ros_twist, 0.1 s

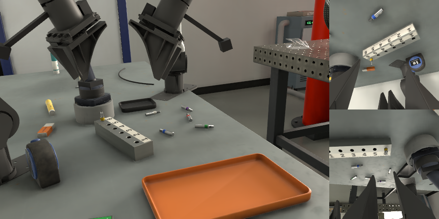R 94 -113 1009, 7 44 -90, -99 15 0, 30. L 226 -5 997, -35 -40 -85, 43 -87 23, 75. Camera 577 -509 1132, -54 78 -33, 83 55 -5

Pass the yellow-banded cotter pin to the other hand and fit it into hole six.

right_twist: {linear: {x: 0.014, y: 0.032, z: 0.012}, angular: {x: 0.14, y: -0.04, z: -0.10}}
right_gripper: {position: 0.030}
left_twist: {linear: {x: 0.000, y: 0.000, z: 0.000}, angular: {x: 0.00, y: 0.00, z: 0.00}}
left_gripper: {position: 0.075}
